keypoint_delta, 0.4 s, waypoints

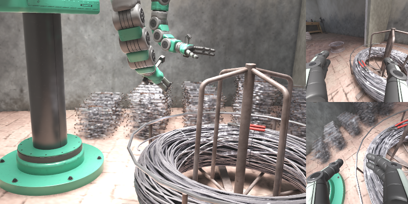R 31 272 1297, 29 58 76, 80 30 -53, 55, tips 0 -42 146, 12 30 147, -12 30 147. L 272 179 1673, 73 15 -67, -69 8 -72, 126, tips 0 75 145, 12 -74 147, -12 -74 147. Camera 771, 0 25 97, 100 -2 0

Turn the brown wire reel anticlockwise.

R528493575476554455442544473t500515500i500496500m500496500 L500500500
